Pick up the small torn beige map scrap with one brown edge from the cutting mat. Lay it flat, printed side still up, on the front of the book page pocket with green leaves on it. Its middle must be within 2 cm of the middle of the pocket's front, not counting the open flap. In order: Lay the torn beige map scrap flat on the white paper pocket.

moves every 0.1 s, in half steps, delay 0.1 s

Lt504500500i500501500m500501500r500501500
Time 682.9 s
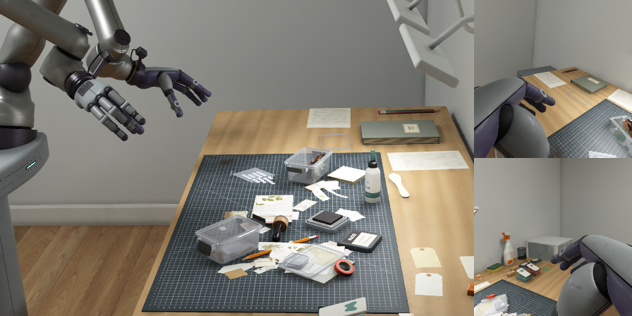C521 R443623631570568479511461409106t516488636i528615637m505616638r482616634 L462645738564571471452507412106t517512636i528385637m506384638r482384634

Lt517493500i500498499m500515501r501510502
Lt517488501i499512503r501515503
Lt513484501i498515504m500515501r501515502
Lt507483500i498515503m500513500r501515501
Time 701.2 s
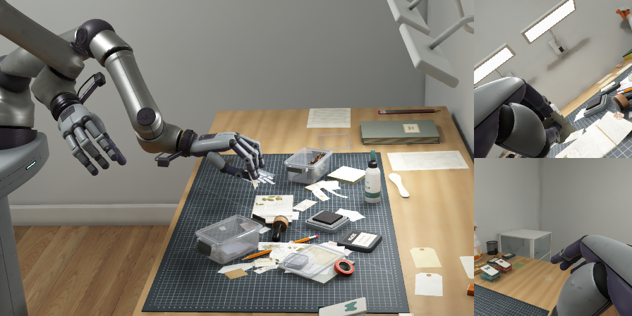C521 R434632608562573470499463407106t516488636i528615637m506616638r482616634 L498670671564576485427565518000t519445631i524434638m505436640r485419634

L501500498
hold
hold
L508504498499500497500
L521512497502498494500
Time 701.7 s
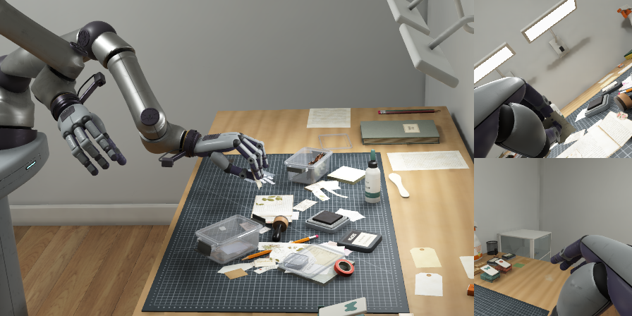C521 R434632608562573470499463407106t516488636i528615637m505616638r482616634 L499670672564575485427566518000t519445631i524434638m506436640r485419634

L528524497503496488500
L529532495505494484500
L525536495505494484500
L516532498504496486500
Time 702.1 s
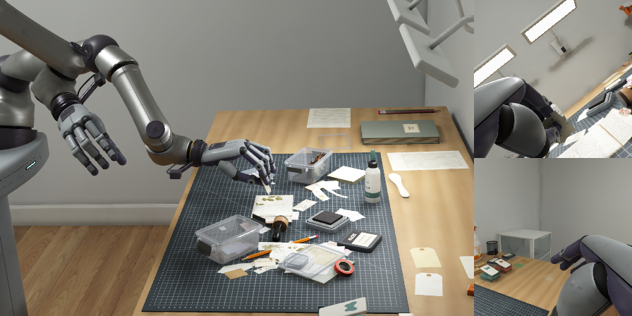C521 R434632608562573470499463407106t516488636i528615637m506616638r482616634 L505675671570570489432571518000t519445631i524434638m506436640r485419634

L507526500503498488500
L503518499
hold
L500504500
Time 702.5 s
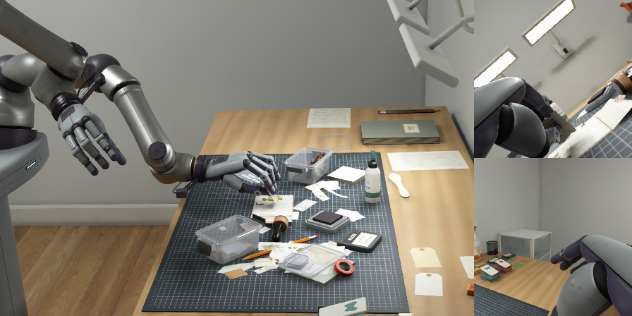C521 R434632608562573470499463407106t516488636i528615637m506616638r482616634 L507680670576565492437576518000t519445631i524434638m505436640r485419634

hold
hold
Lt502488494i499508497m500502499r500497500
Lt497520506i501494500m500493500r499488500
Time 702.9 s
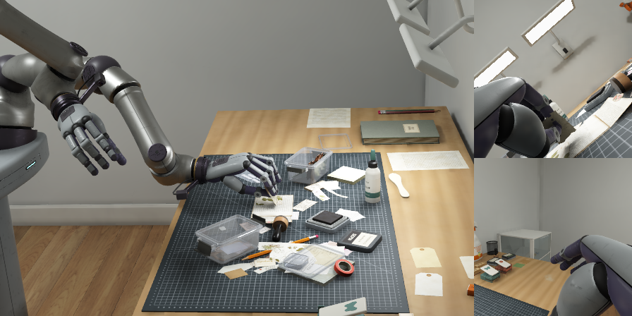C521 R434632608562573470499463407106t516488636i528615637m505616638r482616634 L507681670576565492437576518000t519445631i524434638m506436640r485419634

Lt496531508r499488500
Lt496535507i501494499m500493499r499490500
Lt499510502i501491500m500493499
Lt500493499i501489501m500493499
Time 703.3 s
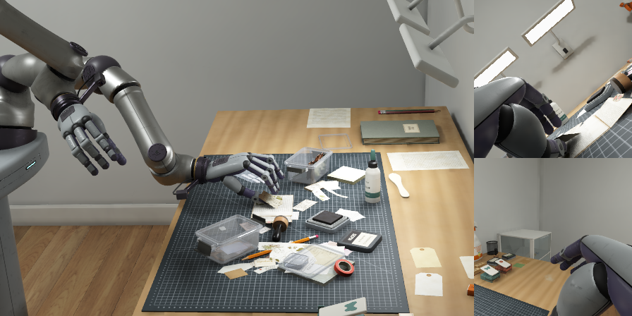C521 R434632608562573470499463407106t516488636i528615637m506616638r482616634 L507680670576564492437576518022t516467638i524429638m505429640r484407634

Lt502481496i501487501m500491500
Lt503473493i501487501m500490501
Lt501491498i501488500m500490500
Lt500504501i501491499m500491499
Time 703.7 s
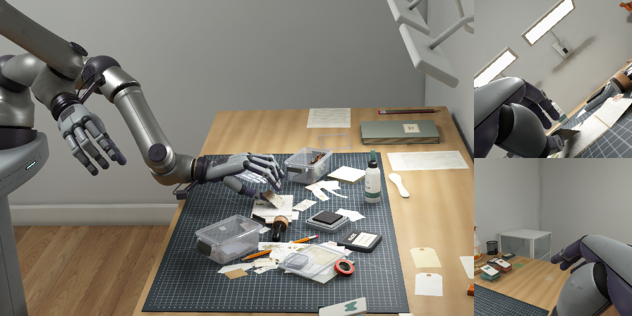C521 R434632608562573470499463407106t516488636i528615637m506616638r482616634 L507681670576565492437576518019t517452635i526414638m505419639r484405634

Lt499511503i500495499m500492498
Li500498500m500492499
Lt499504501
hold
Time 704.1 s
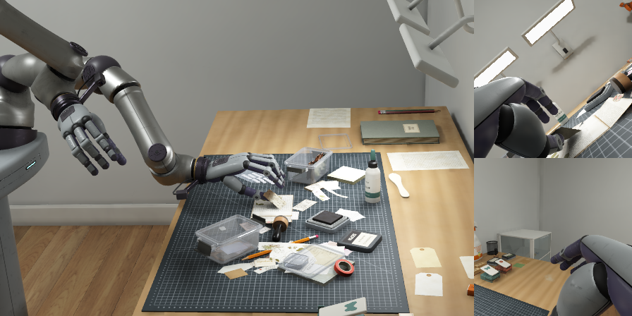C521 R434632608562573470499463407106t516488636i528615637m506616638r482616634 L507681670576565492437576518033t517456636i526406638m505408638r484405634

L497500501
L493502500
L489502502
L483502504
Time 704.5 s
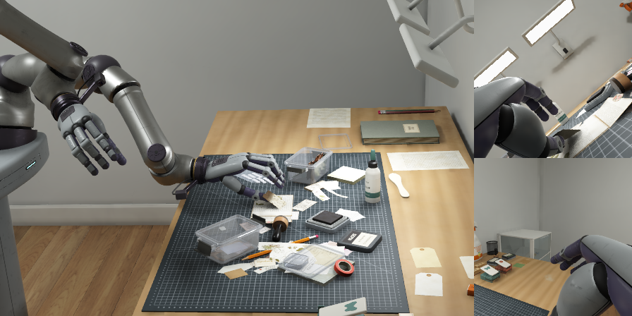C521 R434632608562573470499463407106t516488636i528615637m506616638r482616634 L507681670576565491437576518036t516458636i526405638m505405638r484405634

L481500504
L478500505
L475500505
L470498507
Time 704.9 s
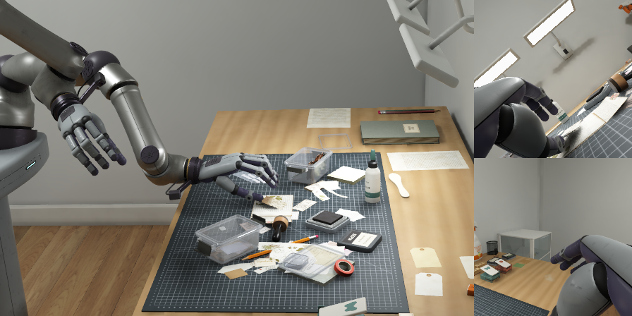C521 R434632608562573470499463407106t516488636i528615637m506616638r482616634 L502681672576565491437576518036t516458636i526405638m506405638r484405634

L467490507
L464478508
L459466509501500503500
L453450510498502506500
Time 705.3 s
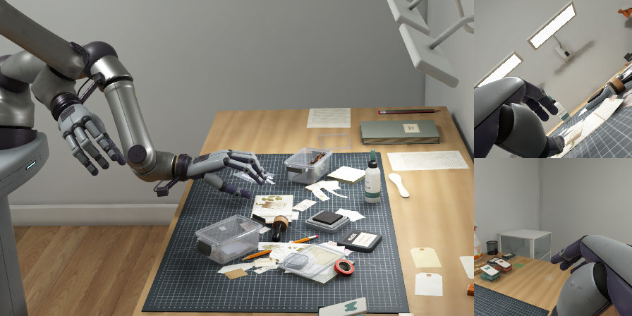C521 R434632608562573470499463407106t516488636i528615637m505616638r482616634 L495679673576565491437576518036t516458636i526405638m505405638r484405634

L449438512497502508500
L449432512496502509500
L452434512496502509500
L456440510495502508500
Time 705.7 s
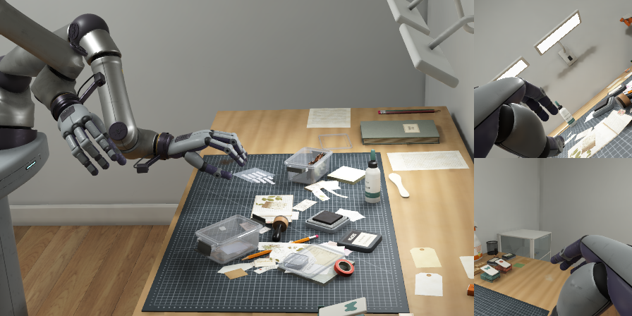C521 R434632608562573470499463407106t516488636i528615637m506616638r482616634 L484666676572568489434573518036t516458636i526405638m506405638r484405634

L464452508495504508500
L477468506496504509500
L485480505497502508500
hold
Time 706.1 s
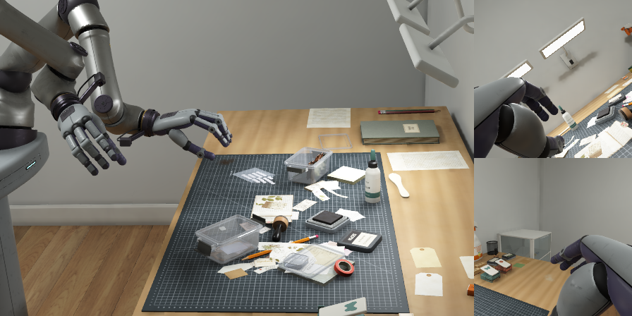C521 R434632608562573470499463407106t516488636i528615637m505616638r482616634 L476656678568572484430569517036t516458636i526405638m505405638r484405634

hold
hold
hold
hold
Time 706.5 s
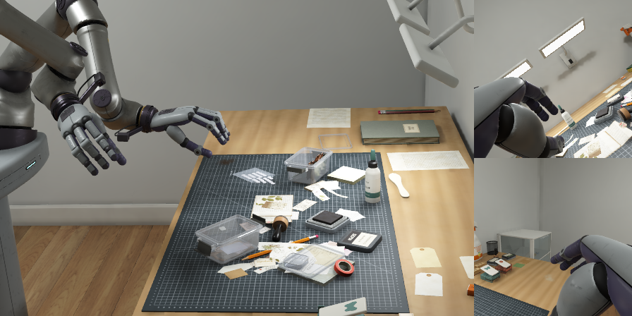C521 R434632608562573470499463407106t516488636i528615637m506616638r482616634 L475655678566573484429568517036t516458636i526405638m506405638r484405634

hold
hold
hold
hold
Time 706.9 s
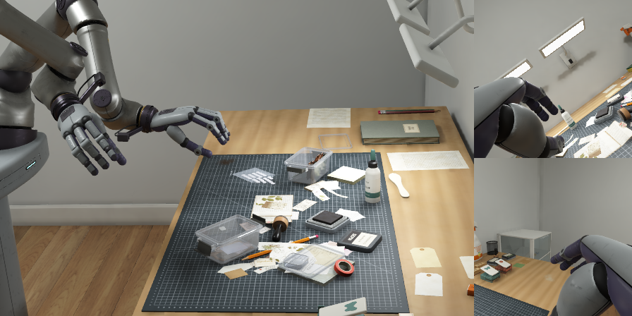C521 R434632608562573470499463407106t516488636i528615637m506616638r482616634 L475655678566573484429568517036t516458636i526405638m505405638r484405634

hold
hold
hold
hold
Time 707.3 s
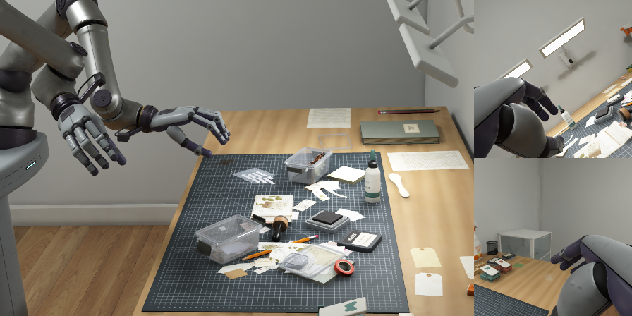C521 R434632608562573470499463407106t516488636i528615637m506616638r482616634 L475655678566573484429568517036t516458636i526405638m505405638r484405634

done
